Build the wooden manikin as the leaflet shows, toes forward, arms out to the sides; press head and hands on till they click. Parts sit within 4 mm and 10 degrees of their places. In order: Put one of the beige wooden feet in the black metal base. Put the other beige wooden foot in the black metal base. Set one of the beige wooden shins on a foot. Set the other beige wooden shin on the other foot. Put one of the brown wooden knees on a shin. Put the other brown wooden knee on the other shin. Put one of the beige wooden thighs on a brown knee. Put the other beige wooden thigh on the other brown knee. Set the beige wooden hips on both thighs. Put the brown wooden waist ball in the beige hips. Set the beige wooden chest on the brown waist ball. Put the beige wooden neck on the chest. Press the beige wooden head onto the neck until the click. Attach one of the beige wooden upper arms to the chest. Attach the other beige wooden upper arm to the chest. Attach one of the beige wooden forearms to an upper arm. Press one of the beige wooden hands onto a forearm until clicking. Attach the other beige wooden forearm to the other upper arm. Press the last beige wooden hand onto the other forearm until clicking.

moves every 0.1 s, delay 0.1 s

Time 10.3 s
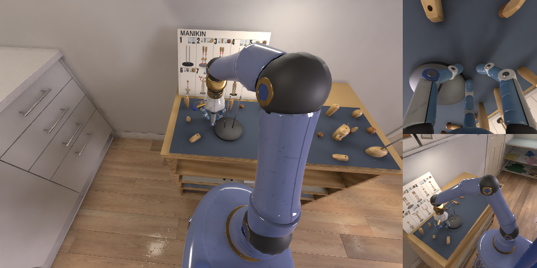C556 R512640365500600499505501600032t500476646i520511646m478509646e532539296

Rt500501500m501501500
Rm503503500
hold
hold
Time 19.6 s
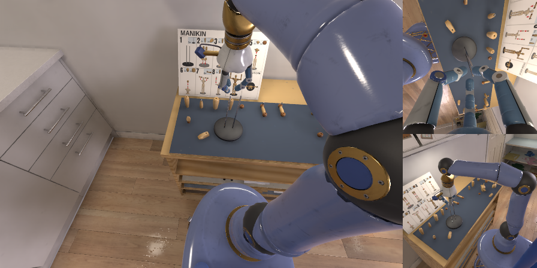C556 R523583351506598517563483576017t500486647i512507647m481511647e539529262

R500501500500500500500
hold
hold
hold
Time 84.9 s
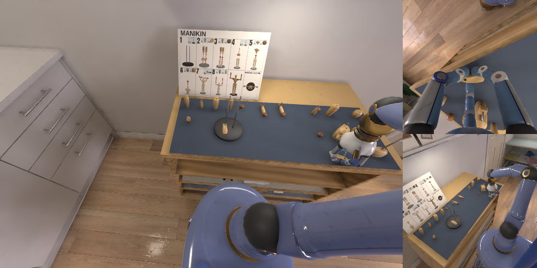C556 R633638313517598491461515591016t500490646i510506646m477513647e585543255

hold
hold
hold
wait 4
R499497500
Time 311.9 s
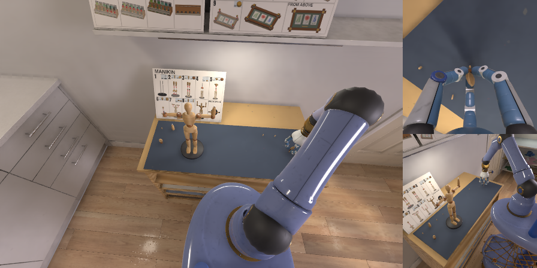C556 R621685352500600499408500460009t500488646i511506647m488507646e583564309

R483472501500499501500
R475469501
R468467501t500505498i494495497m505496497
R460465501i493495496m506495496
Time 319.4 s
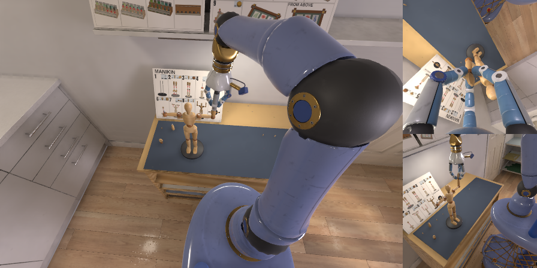C556 R513608355493600496405492469012t500486647i512506647m487507647e538533280

Rt500493500i507504500m494504500
Rt500492500i507504500
Rt500494500i506504500m496503500
hold
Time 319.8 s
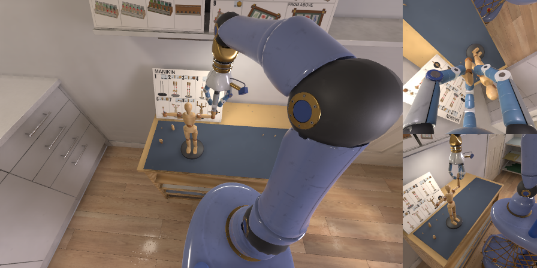C556 R513608355493600496405492469027t500478646i518510646m481511646e538533280

hold
hold
R500499500
R500496500
R500491500
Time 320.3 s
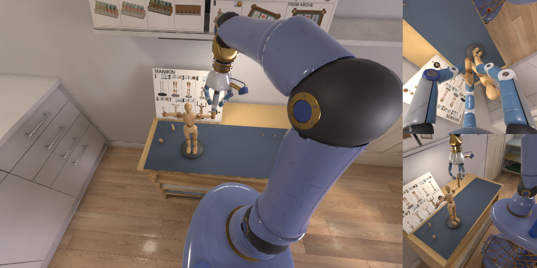C556 R513608355493600496405492469029t500477646i520511646m480511646e538533280

R500484500500500499500
R500478499501500498500
R500474500501500497500
R500473500501500497500
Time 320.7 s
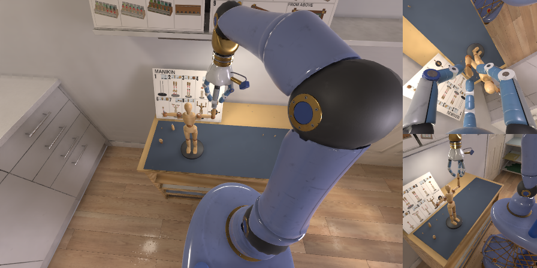C556 R513600355495600497405494469029t500477646i520511646m480511646e537532279

R499474500501500497500
R499477500502500497500
R500484500
R500490500
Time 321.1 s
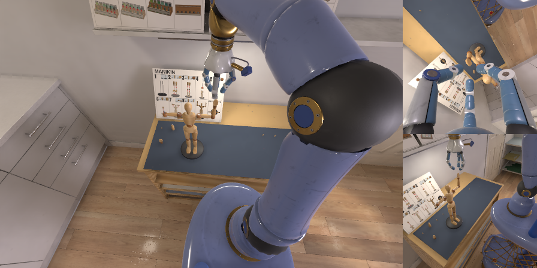C556 R513589356499600500405499469029t500477646i520511646m480511646e537532278

R500496500500500499500
R500499500
hold
hold
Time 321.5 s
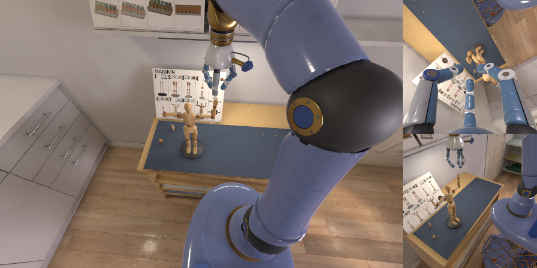C556 R513588356500600500405500469029t500477646i520511646m480511646e537532278

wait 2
B500502500
B500507500
B500514500
B500520500
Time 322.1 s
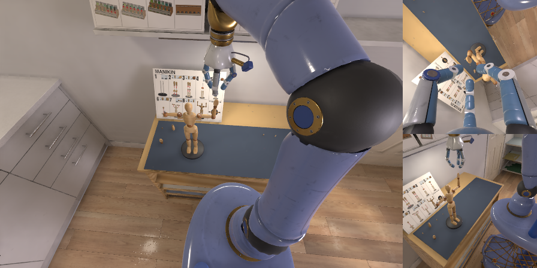C556 R513588356500600500405500469029t500477646i520511646m480511646e535532278

B500526500
B500532500
B500537500
B500541500
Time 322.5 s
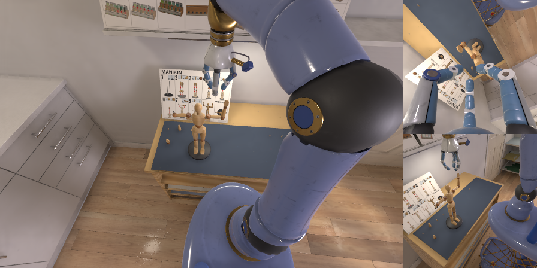C556 R513588356500600500405500469029t500477646i520511646m480511646e534532278

B500545500
B499548500
B499550500
B500551500
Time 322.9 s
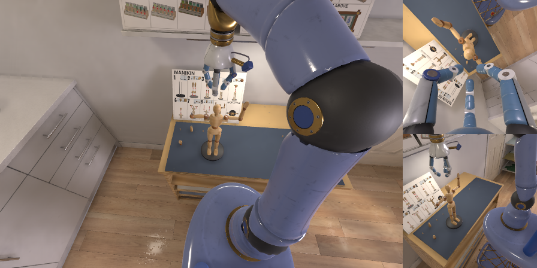C556 R513588356500600500405500469029t500477646i520511646m480511646e534532278

B500551500
B500551500
B500549500
B500547500
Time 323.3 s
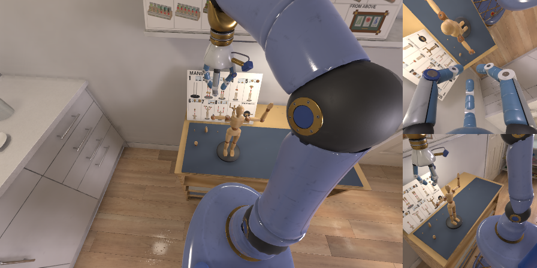C556 R513588356500600500405500469029t500477646i520511646m480511646e534532279

B500544501
B500540501
B499535500
B499530500
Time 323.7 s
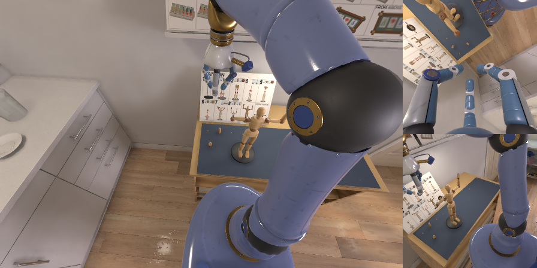C556 R513588356501600500405500469029t500477646i520511646m480511646e537532278

B500525500
B500519500
B500512500
B500506500
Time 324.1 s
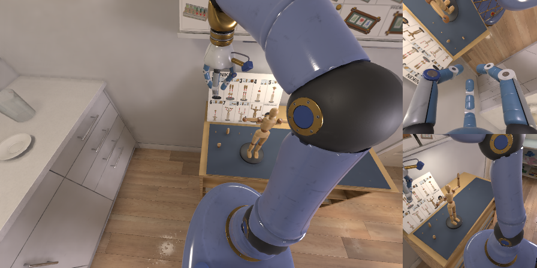C556 R513588356501600500405500469029t500477646i520511646m480511646e537532278

hold
hold
hold
R496499500t500498500i502501500m498501500
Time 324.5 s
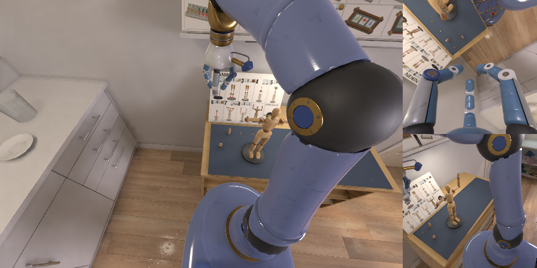C556 R513588356500600500405500469029t500477646i520511646m480511646e537532278

R491497501
R483494502t500498500
R475493502
R471495504
